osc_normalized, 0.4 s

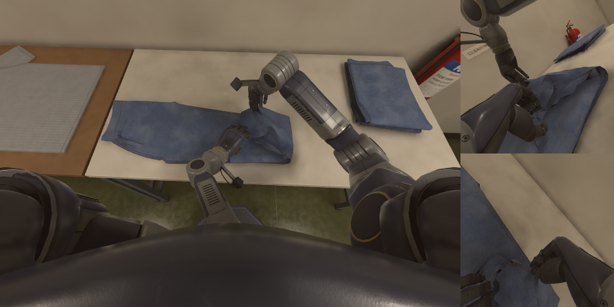R 517 -89 932, -16 -3 -99, 97 20 -17, 0, tips 13 41 125, 22 52 126, 1 51 125, -13 47 122, -28 49 109. L 398 -47 873, 44 -31 -85, -69 49 -53, 38, tips 15 -20 124, 21 -73 125, 4 -73 125, -12 -74 122, -28 -76 109. Base. Head 0 66. Camera 92 -2 1458, 40 0 -91, 0 -100 0

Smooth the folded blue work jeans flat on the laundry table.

[0.000, 0.000, 0.000, 0.000, 0.000, 0.000, 0.99, 0.000, 0.000, 0.000, 0.000, 0.000, 0.000, 0.000, 0.000, 0.000, 0.000, 0.000, 0.000, 0.000, 0.000, 0.000, 0.102, -0.057, -0.070, 0.000, 0.000, 0.000, 0.22, 0.000, 0.000, 0.000, 0.000, 0.000, 0.000, 0.000, 0.000, 0.000, 0.000, 0.000, 0.000, 0.000, 0.000, 0.000, 0.000, 0.000, 0.000, 0.000, 0.000]
